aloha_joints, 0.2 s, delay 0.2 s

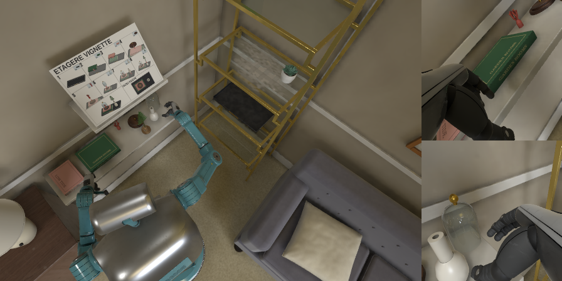R joints 38 50 -8 88 43 -49 70, 666 -453 890, 57 48 -67, 67 -75 3, 57, tips 15 12 124, 21 81 125, 4 85 125. L joints 33 13 -27 127 7 -94 24, 513 107 846, 16 -6 -98, -97 19 -17, 40, tips 15 -7 125, 15 -81 126, 6 -43 74. Torso joints 207. Base. Camera -136 -117 2169, 32 -31 -89, -61 -79 5
[0.576, 0.220, -0.478, 2.221, 0.116, -1.638, 0.421, 0.42, 0.015, -0.007, 0.125, 0.015, -0.081, 0.126, 0.006, -0.043, 0.074, 0.662, 0.877, -0.139, 1.530, 0.750, -0.860, 1.225, 0.59, 0.015, 0.012, 0.124, 0.021, 0.081, 0.125, 0.004, 0.085, 0.125, 0.207, 0.000, 0.000, 0.000]

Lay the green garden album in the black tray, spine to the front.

[0.677, 0.241, -0.459, 2.133, 0.183, -1.653, 0.481, 0.34, 0.015, -0.014, 0.125, 0.015, -0.078, 0.126, 0.006, -0.044, 0.075, 0.550, 0.916, -0.183, 1.849, 0.665, -1.015, 1.287, 0.43, 0.015, 0.024, 0.123, 0.021, 0.072, 0.125, 0.004, 0.078, 0.125, 0.207, 0.000, 0.000, 0.000]
